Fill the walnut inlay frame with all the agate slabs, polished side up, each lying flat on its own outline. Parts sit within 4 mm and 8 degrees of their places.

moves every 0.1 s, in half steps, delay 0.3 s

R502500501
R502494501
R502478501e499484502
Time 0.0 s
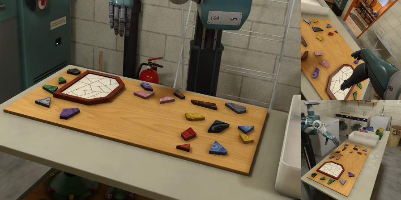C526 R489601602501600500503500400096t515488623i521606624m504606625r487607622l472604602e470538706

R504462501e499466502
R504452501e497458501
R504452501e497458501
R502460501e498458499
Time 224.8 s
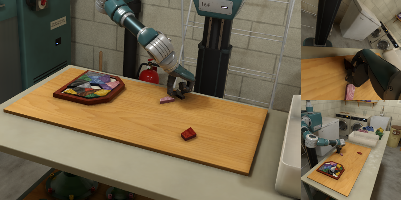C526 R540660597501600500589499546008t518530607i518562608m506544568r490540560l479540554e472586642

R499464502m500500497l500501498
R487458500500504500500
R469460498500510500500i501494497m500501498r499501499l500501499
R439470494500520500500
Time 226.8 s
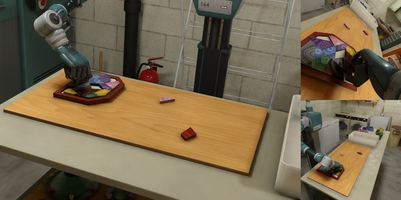C526 R446650588501600499588498453008t518530607i518561608m506545563r490543556l478542551e456580668

R500504500
hold
hold
hold
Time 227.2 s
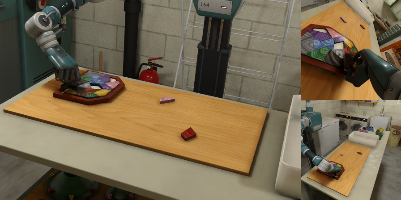C526 R441652588501600499586499449008t518530607i518561608m506545563r490543556l478542551e457581665

R503498499500498500500
R501496496500496500500
R503498492501494498500
R502498494
R503502497500496500500
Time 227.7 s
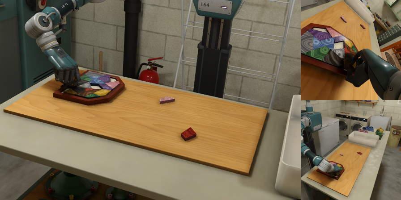C526 R441652587501600499586499450008t518530607i518561608m506545563r490543556l478542551e458582664

R502504501
R504506501
R504504501
R504506501
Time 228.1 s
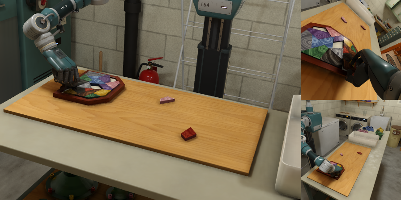C526 R441653586502600499588498453008t518530607i518561608m506545563r490543556l478542551e460583660

R505508504
R505506504
R503502503
hold
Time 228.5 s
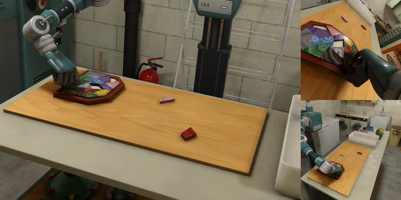C526 R441654586502600499588498453008t518530607i518561608m506545563r490543556l478542551e460584659

hold
hold
Rt500503498i501497499
Rt500499500i500499500
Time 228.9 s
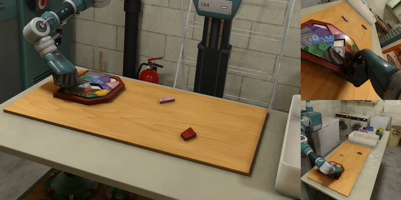C526 R441655586502600499588498453008t518531607i518561608m506545563r490543556l478542551e460584659

Ri500501500
Rt500498500i500502499
Rt500498500i500504500m500499502r500499502l500499501
Rm500499506r500498504
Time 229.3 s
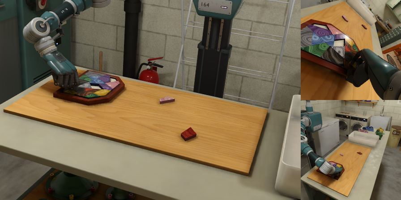C526 R441655586502600499588498453008t518530607i518561608m506545563r490543556l478542551e460584659

Rm500498507r500497505l501498505
Rt499500500m500499507r500499506l501499504
Rm500500505
Rm500501504r500501503l500500502
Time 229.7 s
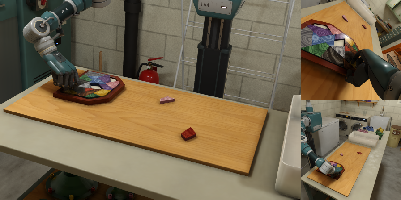C526 R441655586502600499588498453011t518528607i518565608m506543568r490541559l478540553e460584659

Rr500500502
Rr500500502l500500502
hold
Rl500500502
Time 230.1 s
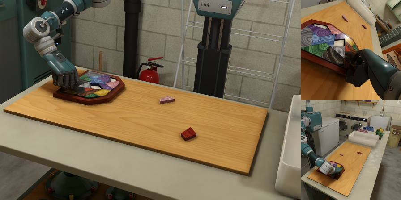C526 R441655586502600499588498453011t517528607i518565608m506543574r490541564l478540557e460584659

R504494501r500499501
R504488501
R506482502l501499501
R513480504500492500500t500496500i499505500
R524478504500482500500
R546482501500462500500
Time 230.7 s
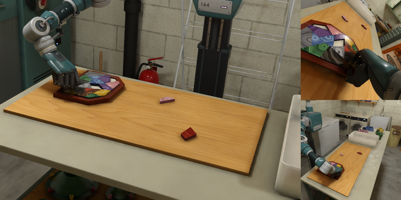C526 R441654585502600499588498453011t517528607i518565608m506543574r490540566l478540559e460583660

R574486499500438500500
R597492499500418500500
R612496500501404498500
R620498502501396498500
